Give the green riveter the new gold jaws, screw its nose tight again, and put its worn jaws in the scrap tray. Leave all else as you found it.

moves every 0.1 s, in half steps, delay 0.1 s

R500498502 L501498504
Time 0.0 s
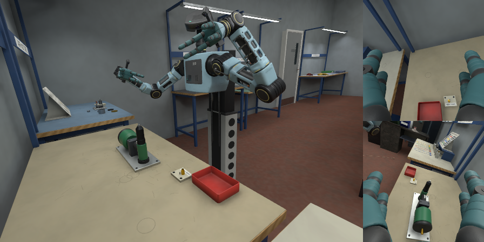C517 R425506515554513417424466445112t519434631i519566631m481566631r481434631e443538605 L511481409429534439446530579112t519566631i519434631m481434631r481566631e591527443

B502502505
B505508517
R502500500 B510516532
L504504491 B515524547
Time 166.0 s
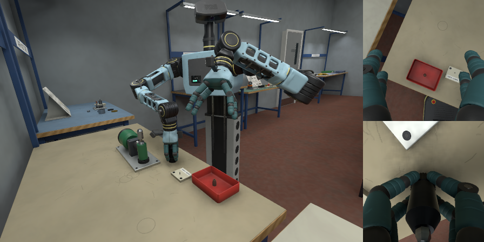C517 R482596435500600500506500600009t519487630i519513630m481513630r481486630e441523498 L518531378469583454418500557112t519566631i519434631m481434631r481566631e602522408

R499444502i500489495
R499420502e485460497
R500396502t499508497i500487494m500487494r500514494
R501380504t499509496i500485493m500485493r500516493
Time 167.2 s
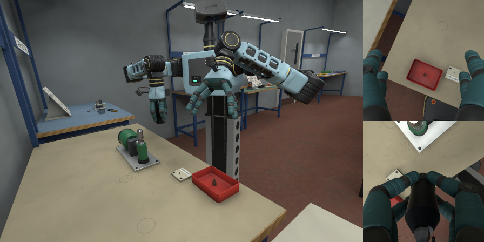C517 R470548434501600499507501600009t519487630i519512630m481513630r481486630e433502501 L518531378469583454418500557112t519566631i519434631m481434631r481566631e602522408

R390504497
R411518498
R442524499
R471526500
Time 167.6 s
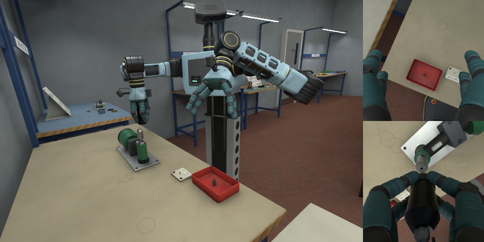C517 R451549433501600500507500600009t519487630i519512630m481513630r481486630e429501506 L518531378469583454418500557112t519566631i519434631m481434631r481566631e602523407

R490518502
hold
hold
hold
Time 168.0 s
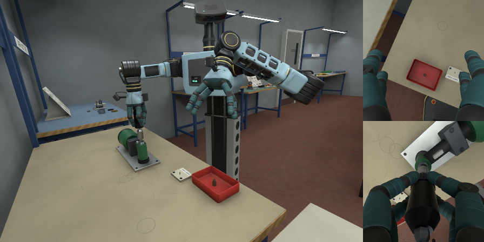C517 R449553433501600500507500600009t519487630i519512630m481513630r481486630e428502507 L518531378469583454418500557112t519566631i519434631m481434631r481566631e602523407

hold
R502500501
R502504501500500502500
R502508501
R500510502
R500510502
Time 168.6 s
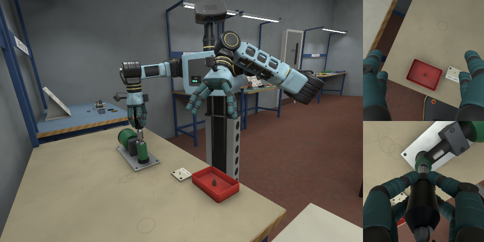C517 R449554433500600500507500600009t519487630i519512630m481513630r481486630e428503507 L518531378469583454418500557112t519566631i519434631m481434631r481566631e602523407

R501512504
R501512504
R501512504
R501512504
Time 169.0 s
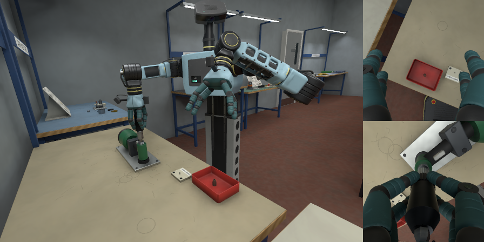C517 R449556433500600500507500600009t519487630i519512630m481513630r481486630e429504507 L518531378469583454418500557112t519566631i519434631m481434631r481566631e602523407

R500512502
R500510502
R500510502
R501510504
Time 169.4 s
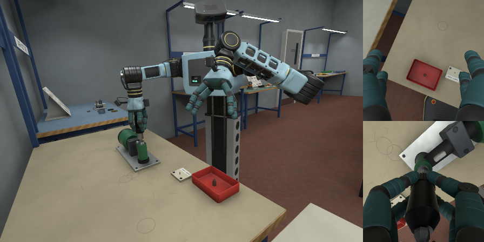C517 R449558433500600500507500600009t519487630i519512630m481513630r481486630e429505507 L518531378469583454418500557112t519566631i519434631m481434631r481566631e602523407

R501512504
R501512504
R500512502
R500512502
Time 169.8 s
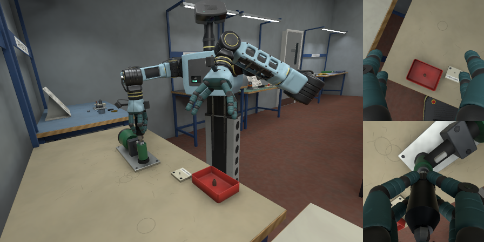C517 R449560433500600500507500600009t519487630i519512630m481513630r481486630e429506507 L518531378469583454418500557112t519566631i519434631m481434631r481566631e602523408

R500510502
R501510504
R501510504
R501512504
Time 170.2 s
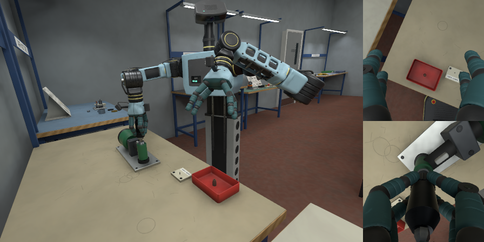C517 R449563433500600500507500600009t519487630i519512630m481513630r481486630e429507507 L518531378469583454418500557112t519566631i519434631m481434631r481566631e602523407

R500512502
R500512502
R500512502
R501512504
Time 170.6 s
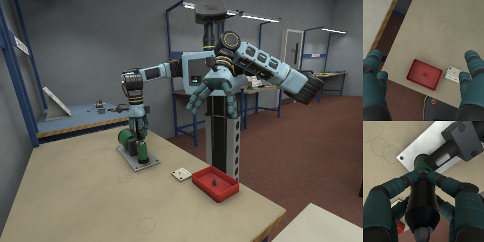C517 R449566433500600500507500600009t519487630i519512630m481513630r481486630e429508507 L518531378469583454418500557112t519566631i519434631m481434631r481566631e602523407

R499510504
R499510502
R500510502
R500512502
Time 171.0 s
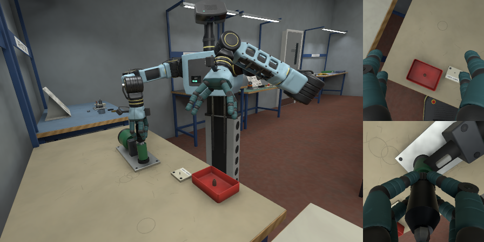C517 R449568433500600500507500600009t519487630i519512630m481513630r481486630e429509507 L518531378469583454418500557112t519566631i519434631m481434631r481566631e602523407

R501510504
R501506504
hold
R500498502
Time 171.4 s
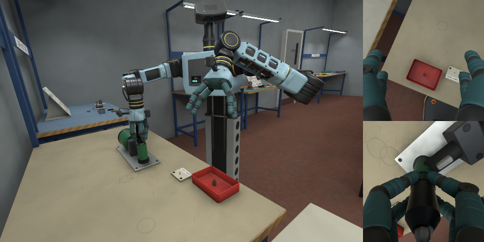C517 R449570433500600500507500600009t519487630i519512630m481513630r481486630e429510507 L518531379469583454418500557112t519566631i519434631m481434631r481566631e602523407

hold
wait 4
R502500501500520500500
R502502501500544500500
R500504502500582500500
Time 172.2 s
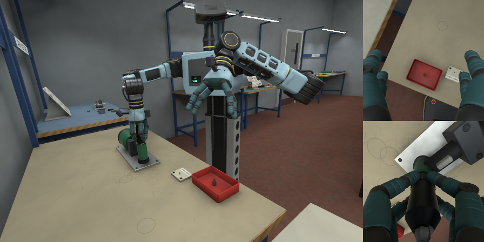C517 R449570433500600500510500600009t519487630i519512630m481513630r481486630e429510507 L518531378469583454418500557112t519566631i519434631m481434631r481566631e602523407

R500504502500614500500
R500502502500636500500
R500502502500644500500e502508500
R500502502500646500500
